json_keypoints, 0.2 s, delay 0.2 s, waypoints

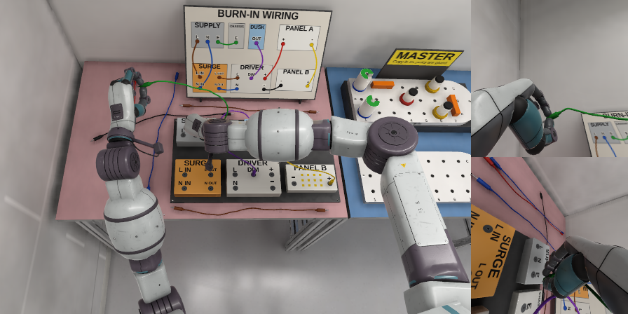R 793 46 116, 31 -46 -83, 71 69 -11, 0, tips 22 47 152, 33 68 155, 8 65 154. L 845 228 362, 74 -43 -51, -63 -19 -75, 0, tips 26 -44 133, 29 -68 135, 9 -55 78. Base. Camera 216 198 1201, 38 -18 -91, -28 -96 7
{"right": {"points": [756.2, 100.6, 216.2, 786.3, 39.0, 117.2, 800.6, 52.9, 114.9], "thumb": [22.4, 46.7, 152.2], "index": [33.2, 67.9, 154.5], "middle": [8.3, 65.4, 153.8]}, "left": {"points": [755.7, 279.8, 422.9, 838.5, 225.9, 354.2, 851.1, 229.8, 369.2], "thumb": [26.3, -44.0, 133.1], "index": [28.7, -68.4, 134.8], "middle": [9.0, -55.4, 78.3]}, "base": [0.0, 0.0, 0.000]}

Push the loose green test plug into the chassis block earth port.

{"right": {"points": [748.2, 36.8, 195.5, 777.1, -26.5, 97.2, 791.3, -12.7, 94.5], "thumb": [22.8, 51.7, 150.3], "index": [32.5, 64.8, 153.1], "middle": [8.2, 61.6, 152.6]}, "left": {"points": [746.0, 193.8, 359.5, 839.4, 145.5, 300.8, 850.1, 150.8, 316.9], "thumb": [28.3, -54.1, 129.9], "index": [30.3, -57.0, 127.9]}, "base": [-0.5, 0.4, 0.000]}
